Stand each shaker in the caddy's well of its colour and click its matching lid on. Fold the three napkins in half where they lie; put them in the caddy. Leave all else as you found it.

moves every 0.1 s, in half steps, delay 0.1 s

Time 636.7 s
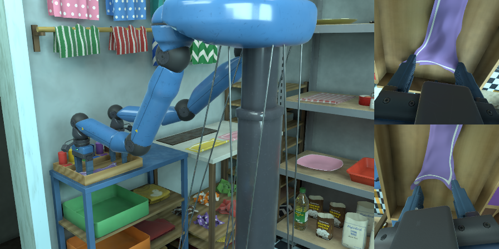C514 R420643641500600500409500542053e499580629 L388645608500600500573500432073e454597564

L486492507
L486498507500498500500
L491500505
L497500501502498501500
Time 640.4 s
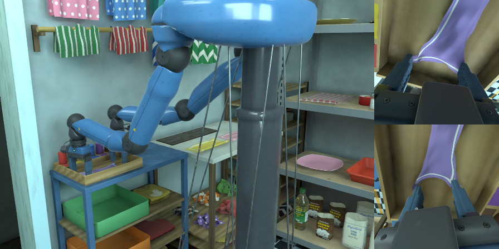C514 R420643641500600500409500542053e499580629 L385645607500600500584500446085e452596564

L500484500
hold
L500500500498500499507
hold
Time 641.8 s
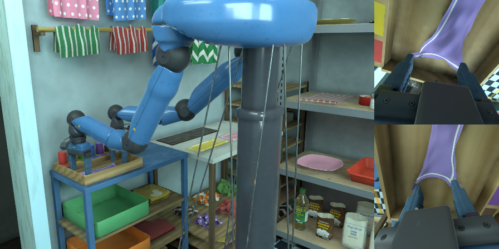C514 R420643641500600500409500542053e499580629 L385642607500600500584500446082e451596564

R500468500e499464502 L500466500e501466498
R500456500e500456500 L502454501e500458500
R503448499e500460500 L502448501e500458500
R502450501e500460500 L500452500e500460500
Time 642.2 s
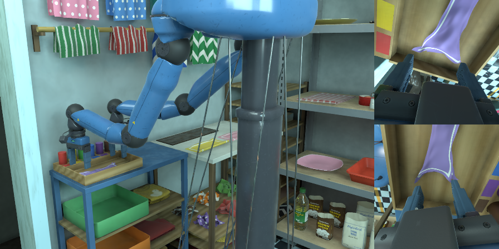C514 R420635641500600500409500542053e499573629 L385634607500600500584500446082e451590564

R500458500e500460500 L500458500e500460500
R500460500e500458500 L500460500e500460500
R500464500e498458499 L500464500e501460498
R500476500e497460501 L500476500e503464499
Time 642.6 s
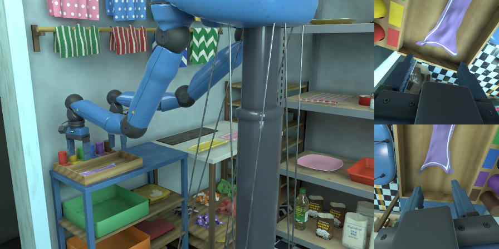C514 R420625641500600500409500542053e499565629 L385624607500600500584500446082e451580564

hold
hold
hold
hold
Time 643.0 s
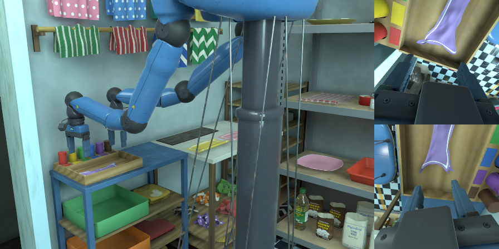C514 R420624641500600500409500542053e498559629 L385622607500600500584500446082e451576564

hold
R510498502500502500540 L510498502500500500512
R522498505500504500540 L520500504500502500500
R536502511498506499540 L534502508500504500500
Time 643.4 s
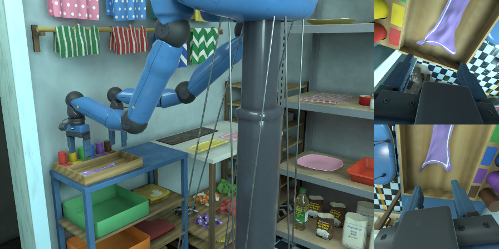C514 R421623642500600500409500543053e499560629 L386622607500600500584500446082e452576564

R550504520498508499540 L548502514500504500500
R571506527501512498528 L567506521498506499500
R587506531501514498500 L581508524499508497500
R590508533499514497500 L587508525499508497500
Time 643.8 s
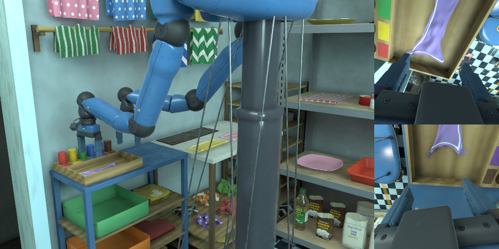C514 R434624647501600500413501549093e510569629 L398624611500600499582499442094e459579563

R590508533499516497500 L587508525500508500500
R590508533499516497500 L587510527501510498500
R590508533499514497500 L585510526499510497500
R590508533499514497500 L586510524499508497500
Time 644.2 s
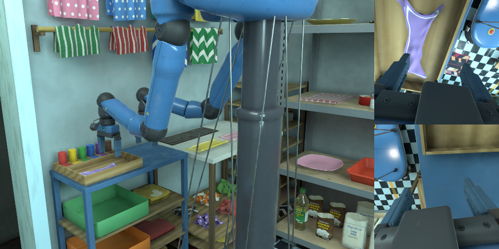C514 R454626654502600499419502559094e526579630 L418626617501600499577499437094e469583560

R589506532499514497500 L584508523499508497500
R575506528499512497500 L571506522499506497500
R558506521501510498500 L554506517499504497500
R537504514501508498500 L535504511501504498500
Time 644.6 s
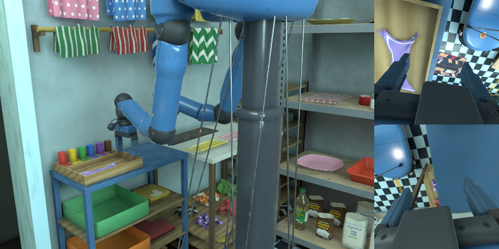C514 R472628661502600497426503567094e540584629 L435627622502600498574497433094e476585558

R521502507 L522502505
R509500504
L502500501
hold
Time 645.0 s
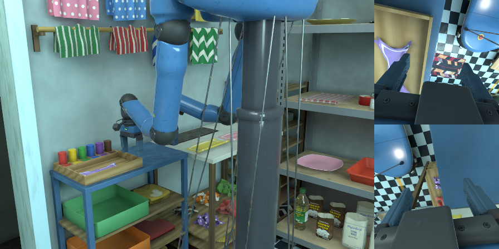C514 R476628662503600498427504569094e545585628 L439628623502600498573497432094e478585557

hold
hold
hold
R501498498
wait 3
B500498500
B499494500
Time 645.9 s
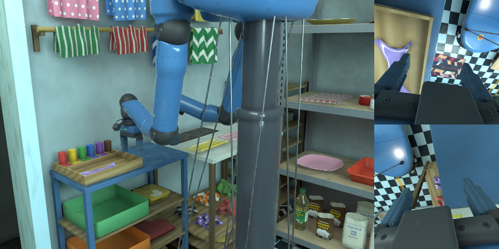C514 R476628662503600498427504569094e545585628 L439628623502600498573497432094e478585557

R502498501 B497488500
B496481500
B495474500
B494469500
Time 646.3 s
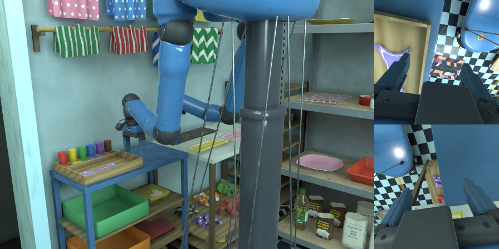C514 R480628665503600498427504569094e549585631 L443628626503600498573497432094e483585560

B492464500
B492459500
B491455500
B490451500
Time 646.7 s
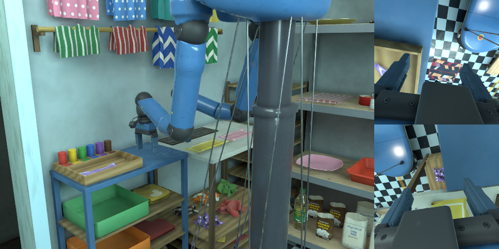C514 R494628674503600498427504569094e562585640 L456628635503600498573497432094e496585570

B489448500
B489446500
B489445500
B489445500
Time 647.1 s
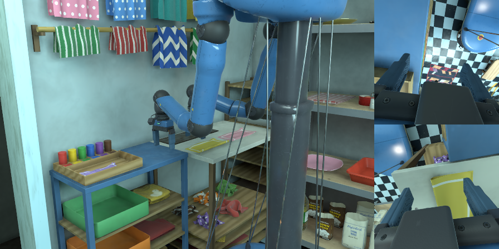C514 R513628688503600498427504569094e581585653 L475628649502600498573497432094e515585583

B489446499
B489447499
B490448500
B490450500
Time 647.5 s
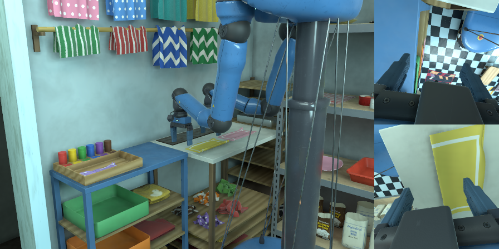C514 R534628702503600498428504569094e602585668 L496628663502600498573497432094e535585597

B491454500
B492458500
B493463500
B493469500
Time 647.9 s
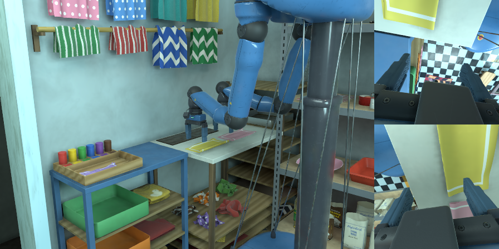C514 R551628715503600498428504569094e619585680 L514628676502600498573497432094e553585610

B494474500
B496480500
B497487500
B499493500
